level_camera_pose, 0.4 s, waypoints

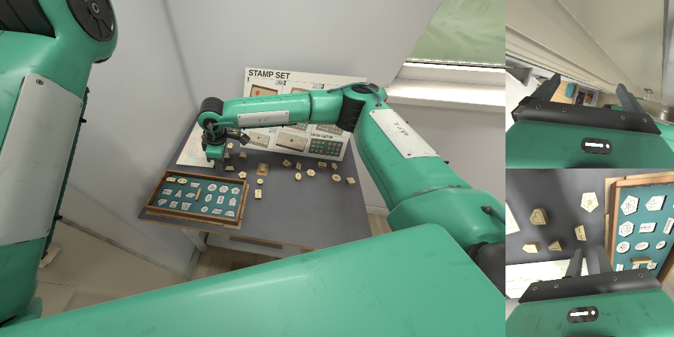R -117 503 409, -4 100 0, -6 0 -100, 29. L -328 -208 40, -66 52 -54, 0 72 69, 110. Base. Head -12 52. Camera 559, 0 79 61, 100 0 0
R471626352496600500494500400029 L418448260434552446500572569110 B500500500 E500500

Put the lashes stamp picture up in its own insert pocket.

R478629356500600499494499400029
